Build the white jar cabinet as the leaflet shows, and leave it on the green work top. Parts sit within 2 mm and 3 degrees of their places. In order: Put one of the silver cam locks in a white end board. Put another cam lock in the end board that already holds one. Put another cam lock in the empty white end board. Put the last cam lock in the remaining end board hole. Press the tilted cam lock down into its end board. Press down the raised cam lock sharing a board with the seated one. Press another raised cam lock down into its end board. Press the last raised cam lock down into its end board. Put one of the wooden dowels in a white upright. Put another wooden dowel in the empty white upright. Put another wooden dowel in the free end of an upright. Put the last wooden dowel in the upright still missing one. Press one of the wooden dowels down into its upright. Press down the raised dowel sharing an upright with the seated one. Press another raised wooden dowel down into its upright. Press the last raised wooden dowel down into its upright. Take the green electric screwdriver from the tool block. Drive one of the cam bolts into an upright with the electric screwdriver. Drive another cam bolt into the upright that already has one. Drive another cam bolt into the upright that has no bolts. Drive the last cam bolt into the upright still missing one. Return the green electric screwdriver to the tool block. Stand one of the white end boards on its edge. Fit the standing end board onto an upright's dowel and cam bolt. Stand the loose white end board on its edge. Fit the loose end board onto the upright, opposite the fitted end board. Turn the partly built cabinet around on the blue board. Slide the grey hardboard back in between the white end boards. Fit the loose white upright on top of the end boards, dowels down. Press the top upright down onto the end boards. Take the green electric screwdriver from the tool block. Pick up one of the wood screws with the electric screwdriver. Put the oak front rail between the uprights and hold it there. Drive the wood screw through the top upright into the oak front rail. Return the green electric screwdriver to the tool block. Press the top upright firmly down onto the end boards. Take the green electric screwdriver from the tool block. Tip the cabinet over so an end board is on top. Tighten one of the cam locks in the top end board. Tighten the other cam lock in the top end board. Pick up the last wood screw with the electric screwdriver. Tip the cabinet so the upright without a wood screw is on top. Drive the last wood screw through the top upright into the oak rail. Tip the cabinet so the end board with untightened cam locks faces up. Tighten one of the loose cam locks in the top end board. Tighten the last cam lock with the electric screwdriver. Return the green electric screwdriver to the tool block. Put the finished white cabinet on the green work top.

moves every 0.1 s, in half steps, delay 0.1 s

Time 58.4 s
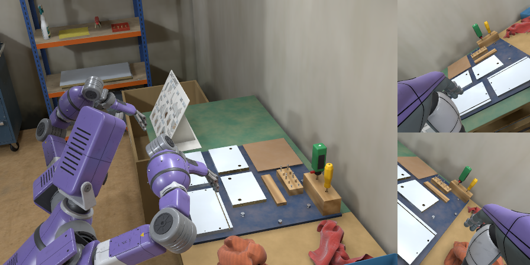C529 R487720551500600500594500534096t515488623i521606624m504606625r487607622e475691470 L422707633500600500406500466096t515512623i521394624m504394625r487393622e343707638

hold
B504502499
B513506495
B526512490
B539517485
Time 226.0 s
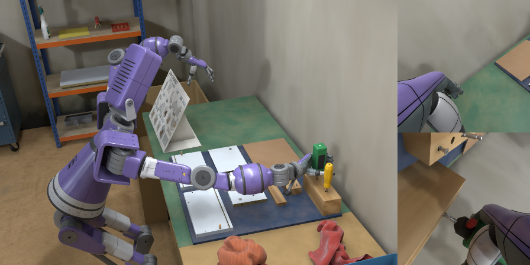C529 R615752620599507485515500599058t515508625i521581625m504581625r488582622e491742598 L490715764500600500402500480096t515512623i521394624m504394625r487393622e394685770

Rt500504500i500495500m500495500r500495500
Rt500504500i500495500m500495500r500495500
Rt500504500i500495500m500495500r500495500
Rt500505500i500495500m500495500r500495500
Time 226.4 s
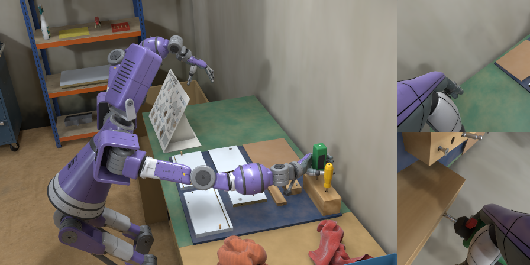C529 R615752620599507485515500599047t515512625i521575625m504575625r488576622e491742598 L490715764500600500402500480096t515512623i521394624m504394625r487393622e394685770

Rt500505500i500495500m500495500r500495500
Rt500505500i500495500m500495500r500495500
Rt500505500i501500500m500495500r500495500
Rt500506500m500495500r500495500
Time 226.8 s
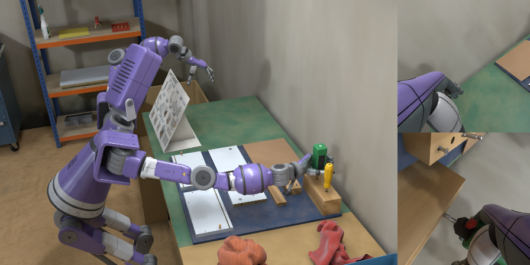C529 R615752620599507485515500599035t515518625i521569625m504568625r488570622e491742598 L490715764500600500402500480096t515512623i521394624m504394625r487393622e394685770

Rt500506500i500502500m500495500r500495500
Rt500506500m500495500r500495500
Rt500506500m500495500r500495500
Rt500506500m500495500r500495500
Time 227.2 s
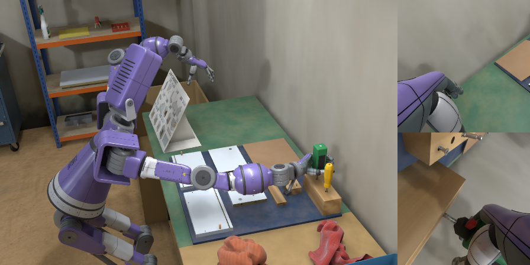C529 R615752620599507485515500599026t515525625i521570625m504562625r488564622e491742598 L490715764500600500402500480096t515512623i521394624m504394625r487393622e394685770

Rt500506500m500495500r500495500
Rt500506500m500495500r500495500
Rt500500499m500495500r499500500
Rm500495500
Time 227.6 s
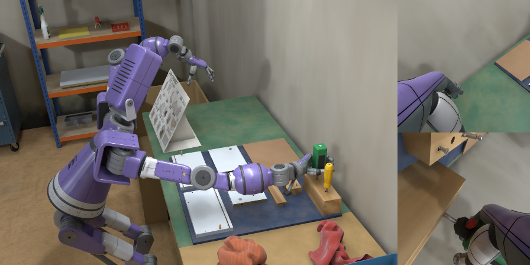C529 R615752620599507485515500599017t515531625i521570625m504556625r488559622e491742598 L490715764500600500402500480096t515512623i521394624m504394625r487393622e394685770

Rt500506498i500497499m500499499r500498499
Rt501518495i500491498m500498498
Rt502527491i500486497m500496497r501496499
Rt502524490i500487496m500493496r501496498
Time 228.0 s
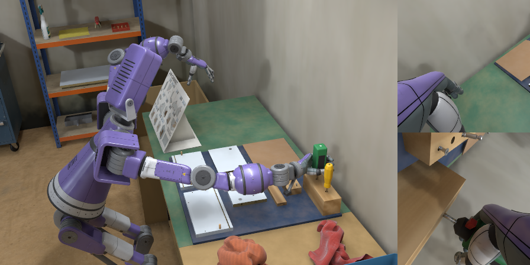C529 R615752620599507485515500599013t515533623i521569625m504553625r487558622e491742598 L490715765500600500402500480096t515512623i521394624m504394625r487393622e394685770

Rt502515494m501492496r501494498
hold
R500500500i499494499m501495498r500496499
hold
